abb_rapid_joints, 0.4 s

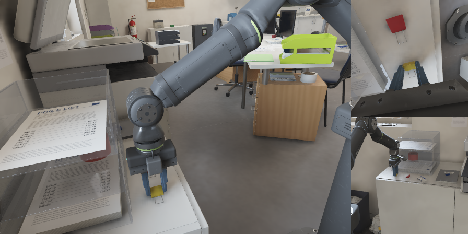R joints -89 69 50 0 61 89, 33 715 17, 0 0 -100, 0 -100 0, 31. Camera -398 756 411, 88 -22 -42, -27 -96 -7
MoveAbsJ [-89.0,68.7,50.4,-0.2,60.8,89.1], vmax, fine, tool0;
g_MoveTo 31.0;

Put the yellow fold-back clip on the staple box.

MoveAbsJ [-88.4,66.7,50.9,-0.1,62.4,84.9], vmax, fine, tool0;
g_MoveTo 21.0;
